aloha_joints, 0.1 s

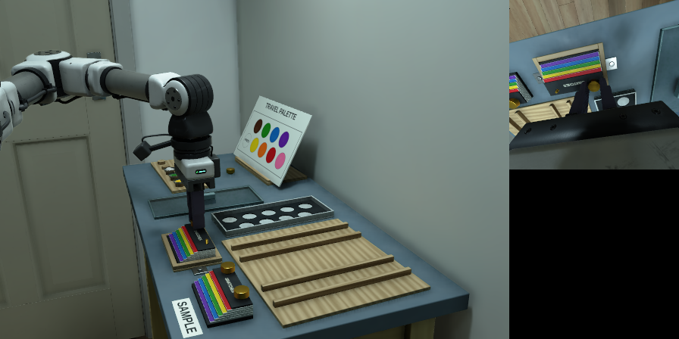R joints -79 95 89 134 86 87 121, 579 72 44, 0 0 -100, -7 100 0, 21. Torso joints 571. Base. Camera 460 -749 407, 26 91 -31, 96 -28 -2
[-1.381, 1.658, 1.558, 2.337, 1.497, 1.518, 2.116, 0.19, 0.571, 0.000, 0.000, 0.000]

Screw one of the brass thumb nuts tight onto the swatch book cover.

[-1.381, 1.658, 1.558, 2.337, 1.496, 1.518, 2.115, 0.32, 0.571, 0.000, 0.000, 0.000]
